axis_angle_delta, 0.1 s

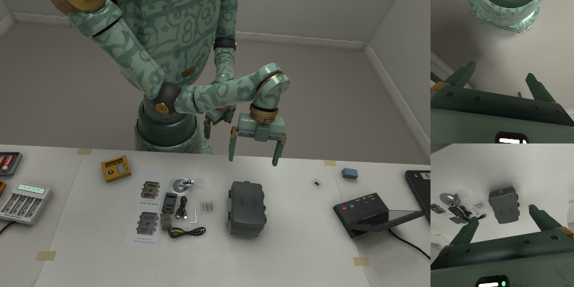R 514 -87 903, 27 -31 -91, 76 65 0, 110. L 284 36 728, 0 0 -100, 0 100 0, 110. Camera 672 -465 1474, -37 47 -80, 71 70 9

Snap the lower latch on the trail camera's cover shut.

right position: -0.2 0.1 0.4; rotation: 0.62 -0.79 0.03 0.2
left position: 0.0 0.0 0.0
